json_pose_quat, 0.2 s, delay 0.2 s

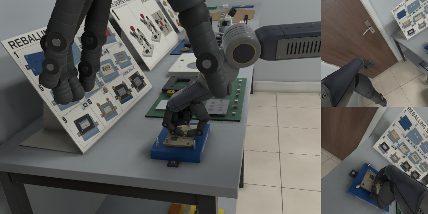R 434 -97 24, 2 0 -100, 100 -3 2, 0, tips 18 35 106, 19 56 107, 6 44 64, -10 43 57, -22 42 52. L 362 290 302, 0 0 -100, -100 0 0, 96, tips 15 12 123, 21 -106 124, 4 -106 125, -13 -107 122, -28 -104 102. Base. Camera 272 521 390, 30 -86 -41, -95 -29 -9
{"right": {"position": [0.434, -0.097, 0.024], "rotation": [0.010, 0.718, 0.696, 0.007], "gripper": 0.000, "thumb": [0.018, 0.035, 0.106], "index": [0.019, 0.056, 0.107], "middle": [0.006, 0.044, 0.064], "ring": [-0.010, 0.043, 0.057], "little": [-0.022, 0.042, 0.052]}, "left": {"position": [0.362, 0.290, 0.302], "rotation": [0.000, 0.707, -0.707, -0.001], "gripper": 0.096, "thumb": [0.015, 0.012, 0.123], "index": [0.021, -0.106, 0.124], "middle": [0.004, -0.106, 0.125], "ring": [-0.013, -0.107, 0.122], "little": [-0.028, -0.104, 0.102]}, "base": [0.000, 0.000, 0.000]}

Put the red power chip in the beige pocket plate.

{"right": {"position": [0.435, -0.097, 0.023], "gripper": 0.005, "thumb": [0.018, 0.031, 0.107], "index": [0.018, 0.059, 0.107], "middle": [0.006, 0.044, 0.065]}}
